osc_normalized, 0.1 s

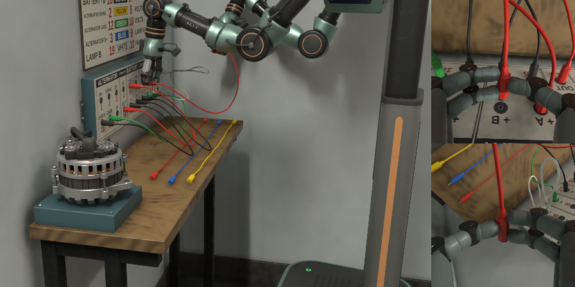R 516 -103 256, 21 44 -87, 28 82 49, 7, tips 0 -12 129, 12 12 130, -12 12 130. L 616 217 191, 14 2 -99, -15 99 0, 6, tips 0 12 129, 12 -11 130, -12 -11 130. Base. Camera -134 1630 501, 34 -89 -30, -93 -35 1

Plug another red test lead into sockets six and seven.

[0.000, 0.000, 0.000, 0.000, 0.000, 0.000, 1.00, 0.000, 0.000, 0.000, 0.000, 0.000, 0.000, 0.000, 0.000, 0.000, 0.013, -0.003, 0.006, -0.004, -0.013, 0.000, 1.00, 0.000, 0.000, 0.000, 0.000, 0.000, 0.000, 0.000, 0.000, 0.000, 0.000, 0.000, 0.000]
